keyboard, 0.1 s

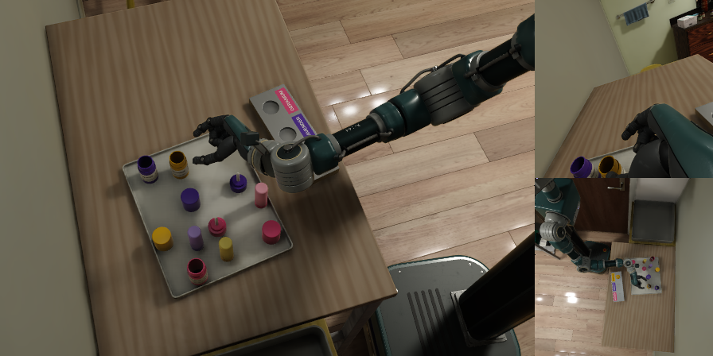R -115 968 575, -85 52 -4, -5 0 100, 30, tips 15 16 125, 15 77 126, 6 44 74, -10 40 66, -21 39 59. Camera 1896, 2 89 46, 100 -2 0

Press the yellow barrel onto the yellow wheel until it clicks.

> a2 q1 x1
